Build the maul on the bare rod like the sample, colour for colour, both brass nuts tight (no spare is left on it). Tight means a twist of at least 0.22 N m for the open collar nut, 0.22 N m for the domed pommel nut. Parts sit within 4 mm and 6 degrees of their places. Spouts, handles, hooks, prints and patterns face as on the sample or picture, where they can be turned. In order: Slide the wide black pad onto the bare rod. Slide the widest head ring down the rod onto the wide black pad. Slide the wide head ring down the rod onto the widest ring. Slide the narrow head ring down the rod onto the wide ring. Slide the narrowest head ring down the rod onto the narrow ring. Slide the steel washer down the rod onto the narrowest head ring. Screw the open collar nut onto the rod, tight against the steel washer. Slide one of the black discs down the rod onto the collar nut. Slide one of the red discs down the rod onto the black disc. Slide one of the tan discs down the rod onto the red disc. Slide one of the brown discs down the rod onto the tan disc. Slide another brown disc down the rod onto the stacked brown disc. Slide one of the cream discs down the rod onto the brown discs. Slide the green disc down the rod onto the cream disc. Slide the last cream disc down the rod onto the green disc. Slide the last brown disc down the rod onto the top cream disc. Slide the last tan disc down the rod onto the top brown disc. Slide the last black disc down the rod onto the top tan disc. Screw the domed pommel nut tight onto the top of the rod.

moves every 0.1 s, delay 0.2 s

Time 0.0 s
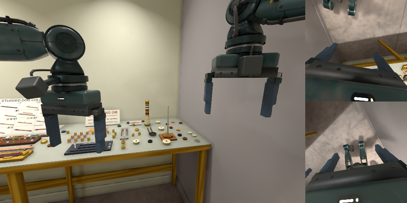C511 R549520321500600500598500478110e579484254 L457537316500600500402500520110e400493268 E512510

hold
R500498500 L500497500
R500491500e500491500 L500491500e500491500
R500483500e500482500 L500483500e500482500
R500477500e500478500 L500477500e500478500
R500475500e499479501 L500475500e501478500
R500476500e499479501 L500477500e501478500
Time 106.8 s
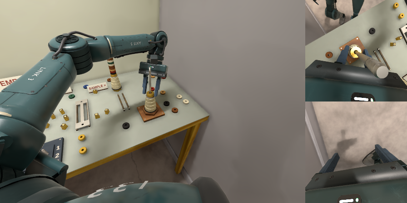C542 R581741181497598480417487445110e577613206 L499584356484589458406499533042e447531333 E521542

L502500500500470500500
L502500500500462500500e469498496
Re503500500 L502500500500455499500
L502500501500451499500
L502500502500449500500
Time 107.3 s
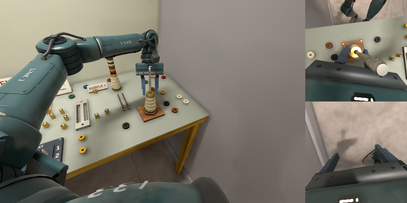C542 R581741181497598480417487445110e576613206 L499584356505589455401500488042e438532332 E521542

L502499502500449500500
L502499502499449500500e462494483
L501500502499449499500
L501500503500451499500
L500500503500453500500
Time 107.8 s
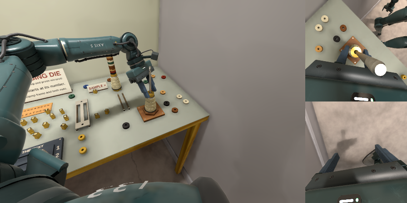C542 R581741181497598480417487445110e578613206 L501584357541589480452502412042e416530325 E521542

L500500502499455500500e490486491
L500500502499457499500
L499499502499458499500
L499500502499458500500
L499500502500457500500
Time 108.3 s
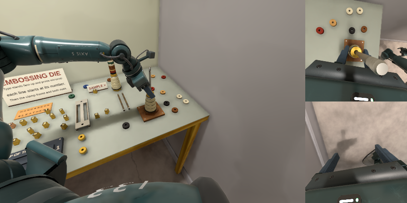C542 R581741181497598480417487445110e578613206 L500583358544588519536502407042e407524319 E521542

L499500502500455500500
L498500501499452500500e532486513
L497500501499450500500
L497500501500449500500
L498501500500449500500e544494512
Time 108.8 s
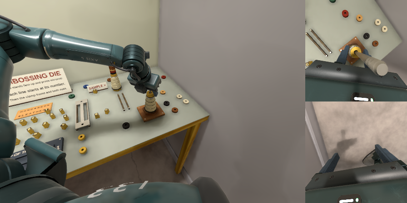C542 R582741181497598480417487445110e578613206 L500583359517588545593500463042e417518323 E521542

L498501499500449499500
L498500499500449499500
L497500498500449500500e537501505
L498500498500450500500
L499500498500452500500
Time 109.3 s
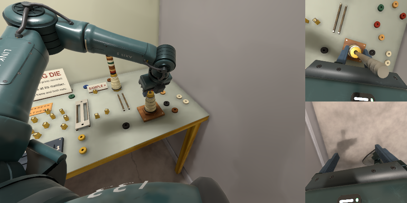C542 R581741181497598480417487445110e577613206 L498584359475588541583498555042e439516329 E521542

L499500498500456500500
L500500498500464500500
L500500498500474500500e511498499
L500500499500482499500e509493498
L500500500500489499500
